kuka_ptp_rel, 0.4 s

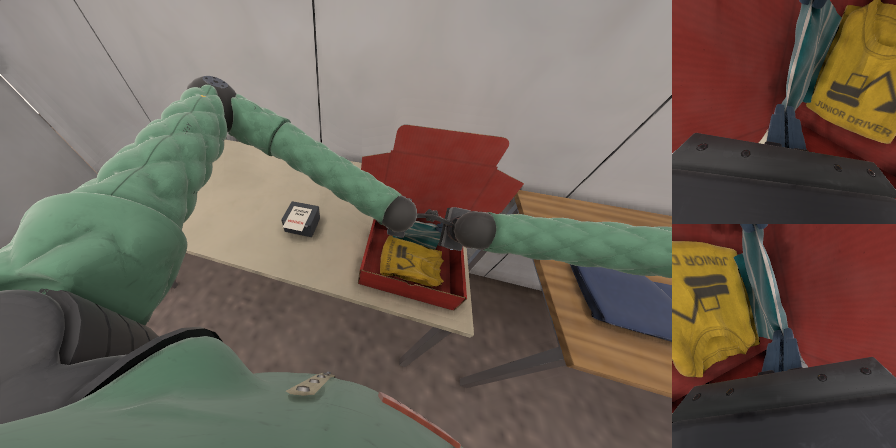R joints 87 53 -111 131 28 -66 5, 675 -162 160, 65 12 -75, 75 0 66, 2. L joints 91 27 -114 124 33 -75 21, 675 -35 160, 65 -12 -75, -75 0 -66, 2. Torso joints 755. Base. Head 17 49. Camera 139 21 711, 62 20 -76, 29 -96 0

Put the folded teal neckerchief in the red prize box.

R: PTP_REL {A1 -1.63, A2 0.38, A3 -0.97, A4 1.98, A5 -3.05, A6 -1.36, A7 1.90}
R: GRIP(3.4)
L: PTP_REL {A1 -1.55, A2 -0.30, A3 -0.63, A4 1.91, A5 -2.15, A6 -2.11, A7 1.89}
L: GRIP(3.0)
